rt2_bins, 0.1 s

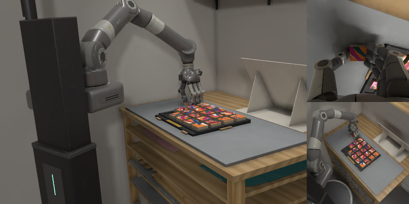R 699 -38 39, -1 -3 -100, -25 -97 3, 46, tips 0 -35 176, 30 33 178, 0 34 178, -30 31 177. Base. Camera -777 -997 482, 75 62 -24, 62 -78 -6

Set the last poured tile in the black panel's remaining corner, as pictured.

0 128 128 130 128 128 128 202 128 128 128 128 128 128 128 128 128 128 128 128 128 128 128
